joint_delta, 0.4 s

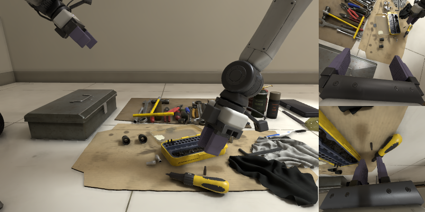R joints 4 30 -93 57 63 -5 -66, 66 -200 83, -5 42 -91, -99 -12 0, 24. L joints 2 6 -9 85 48 -86 94, 388 112 328, -8 -66 -75, -100 5 6, 94. Torso joints 24. Base. Camera -337 -18 322, 94 -14 -31, -15 -99 -1

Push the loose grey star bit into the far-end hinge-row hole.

R595409208389632635606492 L499501500501500500500500 B500500500
